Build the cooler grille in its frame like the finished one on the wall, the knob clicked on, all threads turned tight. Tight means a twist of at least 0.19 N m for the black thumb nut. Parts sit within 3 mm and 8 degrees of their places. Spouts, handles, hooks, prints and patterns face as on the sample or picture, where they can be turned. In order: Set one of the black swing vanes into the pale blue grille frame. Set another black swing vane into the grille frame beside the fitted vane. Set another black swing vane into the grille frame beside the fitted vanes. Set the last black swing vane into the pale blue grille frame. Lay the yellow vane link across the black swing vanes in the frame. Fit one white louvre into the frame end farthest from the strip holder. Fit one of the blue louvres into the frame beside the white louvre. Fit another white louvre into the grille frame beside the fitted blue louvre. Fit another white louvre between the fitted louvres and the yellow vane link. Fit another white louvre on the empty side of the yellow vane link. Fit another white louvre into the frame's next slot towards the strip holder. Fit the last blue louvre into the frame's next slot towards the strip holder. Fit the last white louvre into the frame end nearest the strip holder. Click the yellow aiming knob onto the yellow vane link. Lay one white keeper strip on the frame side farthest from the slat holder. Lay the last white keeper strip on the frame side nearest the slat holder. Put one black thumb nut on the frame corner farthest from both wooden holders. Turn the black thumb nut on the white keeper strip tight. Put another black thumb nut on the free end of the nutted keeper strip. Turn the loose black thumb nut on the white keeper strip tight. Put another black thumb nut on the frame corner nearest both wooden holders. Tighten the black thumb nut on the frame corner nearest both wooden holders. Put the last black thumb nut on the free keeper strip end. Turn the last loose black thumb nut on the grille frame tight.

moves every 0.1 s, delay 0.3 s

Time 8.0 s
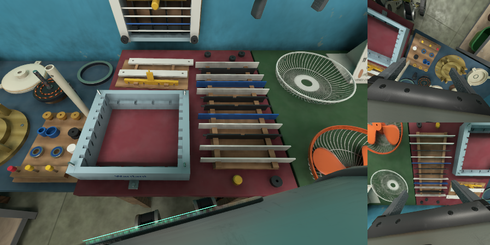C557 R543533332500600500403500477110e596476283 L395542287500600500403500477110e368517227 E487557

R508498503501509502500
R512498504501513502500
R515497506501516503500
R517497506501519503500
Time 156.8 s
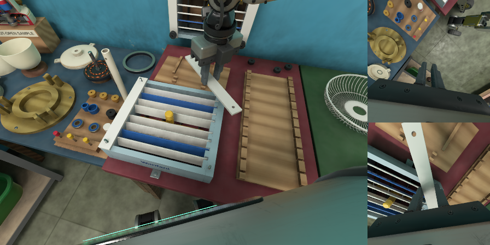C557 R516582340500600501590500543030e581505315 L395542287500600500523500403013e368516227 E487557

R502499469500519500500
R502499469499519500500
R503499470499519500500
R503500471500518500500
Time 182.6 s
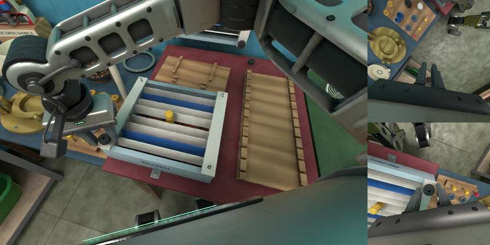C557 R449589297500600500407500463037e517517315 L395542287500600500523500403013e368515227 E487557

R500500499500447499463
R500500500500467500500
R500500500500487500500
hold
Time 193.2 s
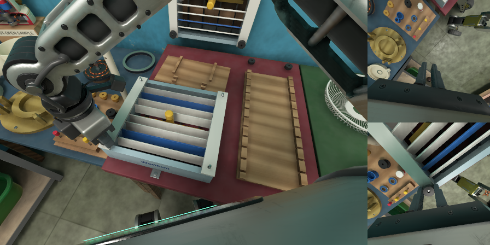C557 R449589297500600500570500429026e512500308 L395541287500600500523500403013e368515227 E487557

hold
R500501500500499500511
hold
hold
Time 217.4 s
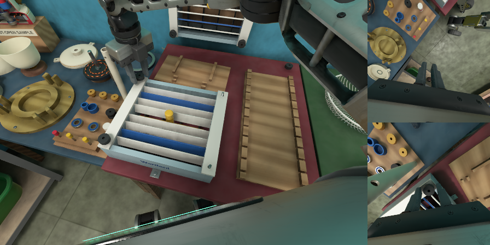C557 R463587350500600500558500581037e526516319 L395541287500600500523500403013e368515227 E487557

R500500500500453500500e500501500
R500500500500453500500
R499500500500452500500
R500500500500452500500
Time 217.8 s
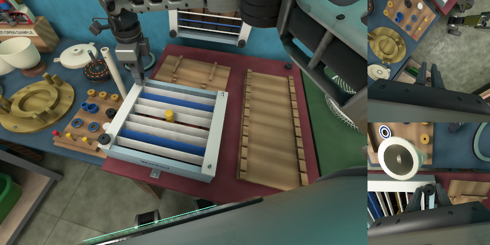C557 R463588350500600500492500600037e527518320 L395541287500600500523500403013e368515227 E487557

R500500500500455501463
R500500500500472500500
R500500500500490500500
hold
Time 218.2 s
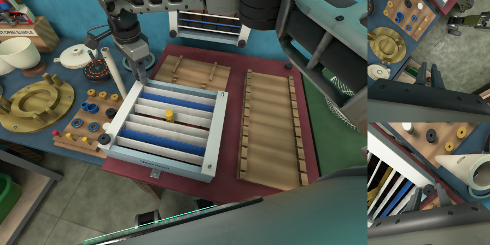C557 R463587350500600500430500572037e527519320 L395541287500600500523500403013e368515227 E487557

hold
R500500500500500500500
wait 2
R501500499500520500500
R501500499500539500500
R501500499500547500500
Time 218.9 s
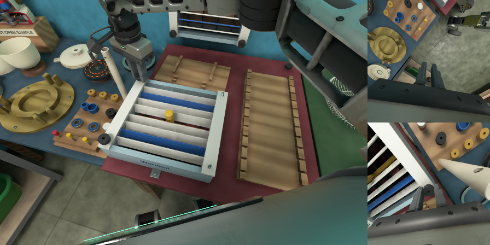C557 R463588350500600500419500559026e527520320 L395541287500600500523500403013e368515227 E487557

R500500499499548500500
R500500499499549500500e496494499
R501500499500549500500
R501500499499548500500
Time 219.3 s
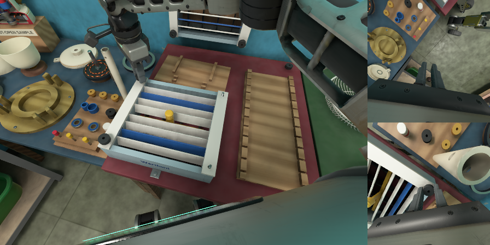C557 R463588350500600500452500588026e527519320 L395541287500600500523500403013e369515227 E487557

R501500499499548500500
R501500499499548500500
R501500499499548500500
R501500499499548500500
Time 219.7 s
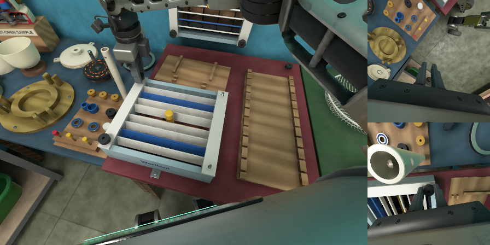C557 R463587350499600500521500598026e527517319 L395541287500600500523500403013e369515227 E487557

R501500499499545500511
R500500499499529500500
hold
R500500500500502500500
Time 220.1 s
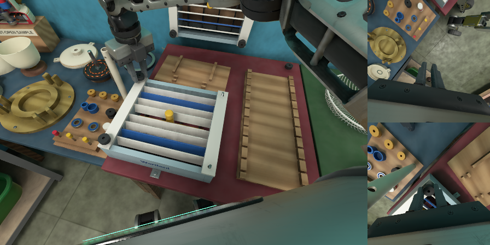C557 R463587350500600500579500562026e526515319 L395541287500600500523500403013e369515227 E487557

hold
hold
hold
hold
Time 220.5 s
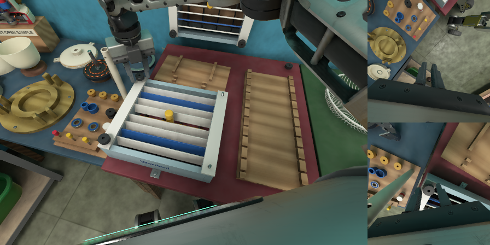C557 R463588350500600500592500539037e526515319 L395541287500600500523500403013e368515227 E487557

R500500500500481500500
R500500500500461500500
R500500500500453500500
R500500500500452500500
R500500500500452500500
R500501500500452500500
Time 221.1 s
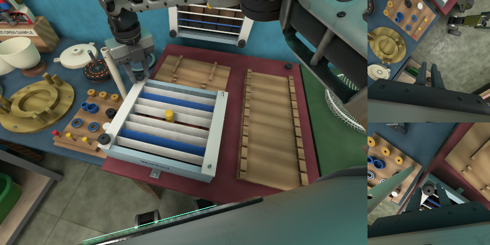C557 R463588350500600500578500563037e526516319 L395541287500600500523500403013e368515227 E487557

R500500500500452500500
R500500500500452500500
R500500500500453500500
R500500500500453500500e501501500
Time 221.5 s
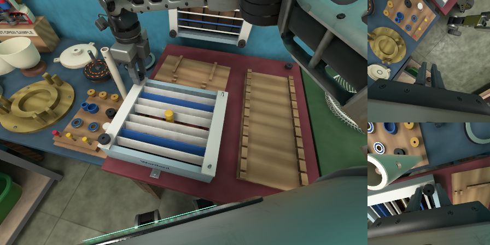C557 R463588350500600500519500598037e527518320 L395541287500600500523500403013e368515227 E487557

R500500500500452500500
R500500500500455500463
R500500500500472500500
R500500500500490500500
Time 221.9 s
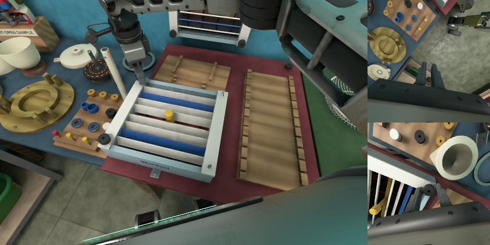C557 R463588350500600500452500588037e527519320 L395541287500600500523500403013e368515227 E487557

hold
hold
hold
hold
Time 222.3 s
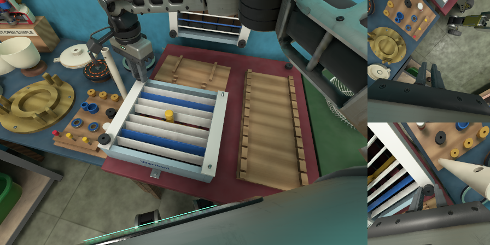C557 R463588350500600500420500560026e527520320 L395541287500600500523500403013e368515227 E487557

R500500499499519500500
R500500499499539500500
R500500499500547500500
R500500499500548500500
R500500499499548500500e497495499
R500500499499548500500
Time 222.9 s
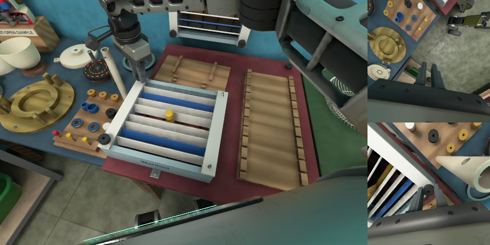C557 R463588350500600500439500579026e527519320 L395541287500600500523500403013e368515227 E487557

R500500499500548500500
R500500499499548500500
R500500499499548500500
R500500499500548500500
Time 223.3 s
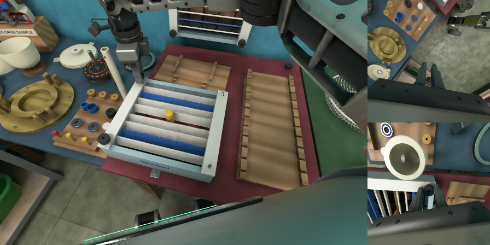C557 R463587350500600500504500600026e527517319 L395541287500600500523500403013e368515227 E487557

R500500499499548500500
R500500499499544500511
R500500499500528500500
R500500500500511500500
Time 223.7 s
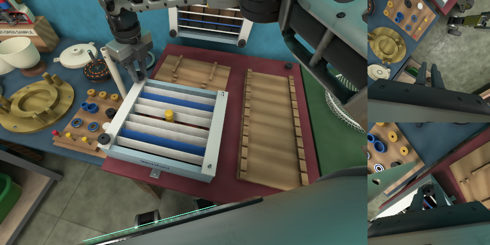C557 R463587350500600500568500574026e526516319 L395541287500600500523500403013e368515227 E487557

hold
hold
hold
hold
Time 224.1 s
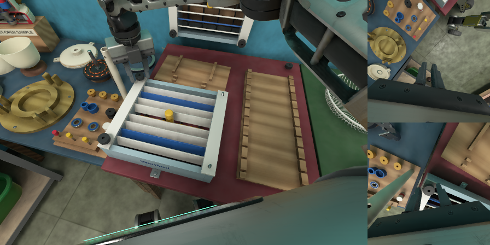C557 R463588350500600500592500539037e526515319 L395541287500600500523500403013e368515227 E487557

hold
R500500500500481500500
R500500500500462500500
R501500500500453500500
R501500500500452500500
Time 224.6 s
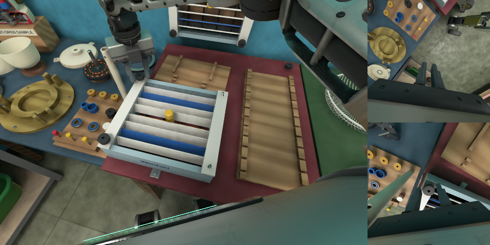C557 R463588350500600500591500541037e526515319 L395541287500600500523500403013e368515227 E487557

R500500500500452500500e500500500
R500500500500452500500
R499500500500452501500
R500501500500453500500
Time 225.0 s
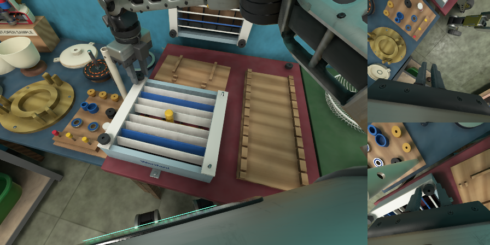C557 R463588350500600500545500589037e526517319 L395541287500600500523500403013e368515227 E487557

R500500500500453500500
R500500500500452500500
R500500500500452500500
R500500500500455500463
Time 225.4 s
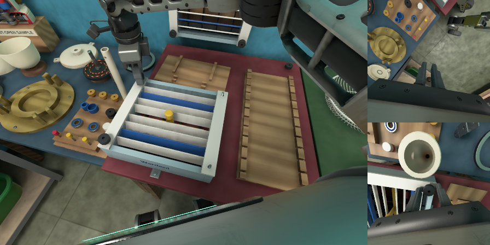C557 R463588350500600500477500597037e527518320 L395541287500600500523500403013e368515227 E487557

R500500500500472500500
hold
R501500500500498500500
hold
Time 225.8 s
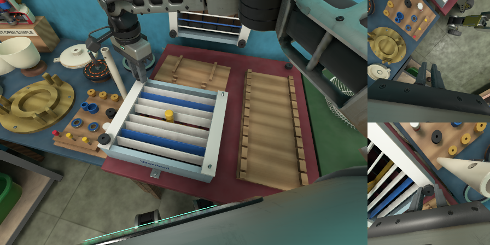C557 R463588350500600500423500563026e527519320 L395541287500600500523500403013e369515227 E487557

hold
R501500500499520500500
R501500500499540500500
R501500500500548500500
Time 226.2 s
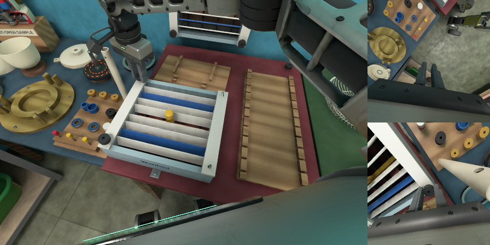C557 R463588350500600500420500560026e527520320 L395541287500600500523500403013e368515227 E487557

R501500500500549500500
R501500499499549500500
R501500499499549500500e499494499
R501500499499549500500
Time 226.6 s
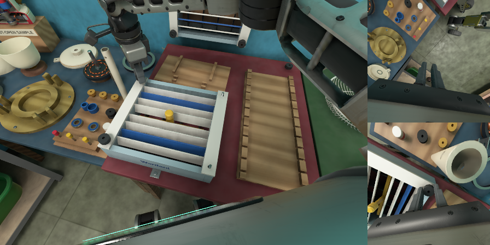C557 R463588350500600500461500592026e527519320 L395541287500600500523500403013e369515227 E487557

R501500499499549500500
R501500499499549500500
R501500499499549500500
R501500499499549500500
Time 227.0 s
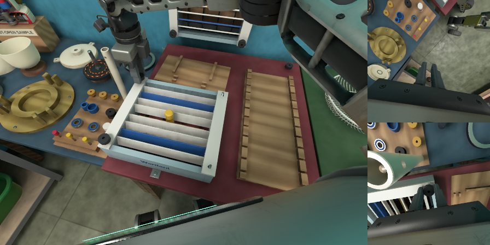C557 R463588350500600500530500595026e527517319 L395541287500600500523500403013e369515227 E487557

R501500499499545500511
R501500499499529500500
R500500499500512500500
hold
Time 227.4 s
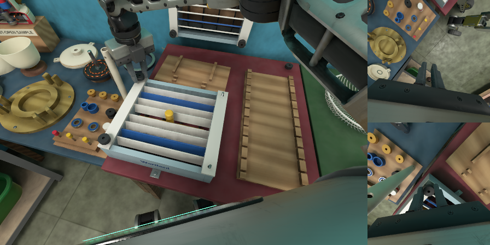C557 R463588351500600500584500554027e526516319 L395541287500600500523500403013e369515227 E487557

hold
hold
R500500500500481500500
R500500500500461500500
R500500500500453500500
